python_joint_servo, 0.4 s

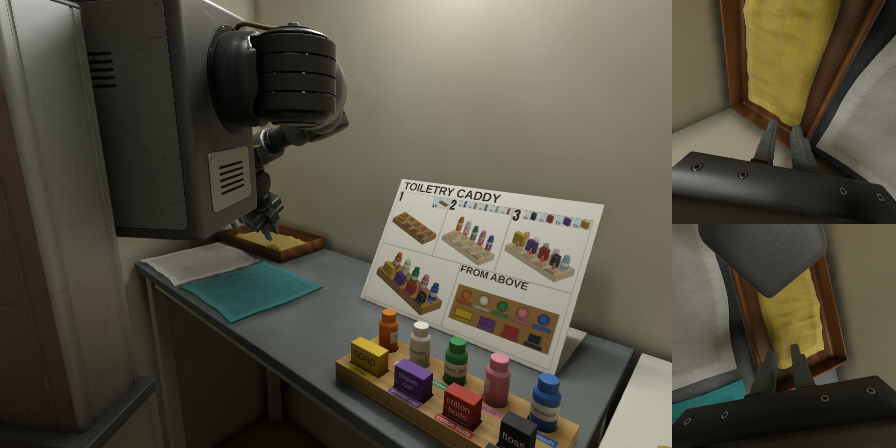R joints 85 -4 -114 71 -58 -31 -76, 652 -2 876, 56 -1 -83, 72 -48 50, 20. L joints 87 11 -119 62 -41 -18 25, 747 148 876, 56 -1 -83, -72 48 -50, 20. Torso joints 775. Camera -442 -410 1219, 95 18 -27, 19 -98 -1
right.servo_j([1.488, -0.062, -1.988, 1.247, -1.012, -0.535, -1.335])
right.gripper.move(0.020)
left.servo_j([1.510, 0.187, -2.077, 1.087, -0.722, -0.307, 0.434])
left.gripper.move(0.020)
torso.move(0.775)

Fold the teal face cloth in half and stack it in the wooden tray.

right.servo_j([1.568, -0.003, -1.867, 1.379, -1.157, -0.401, -1.233])
left.servo_j([1.634, 0.185, -2.063, 1.187, -0.929, -0.187, 0.506])
